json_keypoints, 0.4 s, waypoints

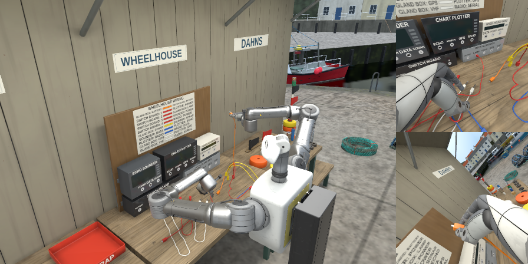R 624 -475 556, 99 0 -12, 0 -100 0, 1, tips 17 38 134, 17 62 135, 7 49 67, -11 47 60. L 544 -121 156, -6 -46 -89, -99 11 1, 18, tips 15 -27 134, 16 -76 136, 7 -47 80, -11 -43 71. Base. Camera -372 992 1168, 62 -69 -38, -75 -66 -3
{"right": {"points": [505.2, -475.4, 570.1, 624.4, -464.8, 556.3, 624.4, -486.0, 556.3], "thumb": [16.6, 38.2, 133.5], "index": [17.3, 62.4, 134.7], "middle": [6.9, 48.9, 67.5], "ring": [-10.9, 46.7, 59.8]}, "left": {"points": [550.3, -66.6, 262.8, 524.8, -119.1, 156.3, 562.3, -123.4, 156.1], "thumb": [14.8, -27.5, 133.8], "index": [16.1, -75.7, 135.7], "middle": [7.1, -47.1, 80.2], "ring": [-11.0, -43.3, 70.9]}, "base": [0.0, 0.0, 0.000]}

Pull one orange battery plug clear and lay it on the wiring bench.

{"right": {"points": [507.7, -533.9, 530.4, 626.8, -524.0, 516.0, 626.8, -544.0, 516.0], "thumb": [20.6, 74.5, 115.4], "index": [25.1, 25.8, 112.8], "middle": [6.8, 49.0, 67.5], "ring": [-10.9, 46.3, 60.2]}, "left": {"points": [563.5, -139.1, 225.7, 534.7, -190.8, 119.5, 572.7, -197.6, 119.5], "thumb": [14.7, -27.6, 133.8], "index": [16.2, -75.9, 135.5], "middle": [7.1, -47.0, 80.2], "ring": [-11.0, -43.3, 71.0]}, "base": [-0.1, 0.0, 0.000]}
